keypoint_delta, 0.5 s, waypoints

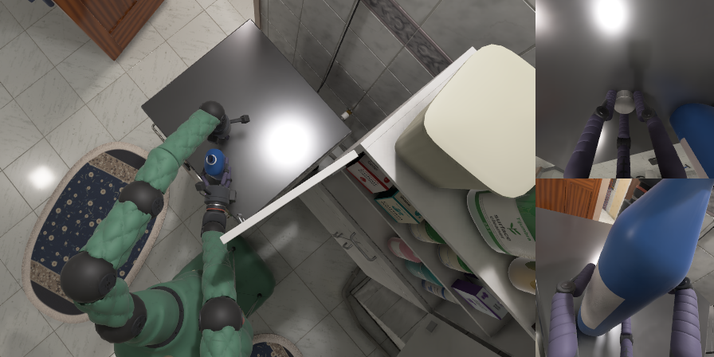R -165 1140 177, 6 21 98, 51 -85 15, 86. L -169 1209 299, 0 100 0, 66 0 -75, 30. Camera 2086, 0 99 11, 100 0 0

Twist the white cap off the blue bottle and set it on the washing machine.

R500500501493513497508487501 L500500500520500477481500521
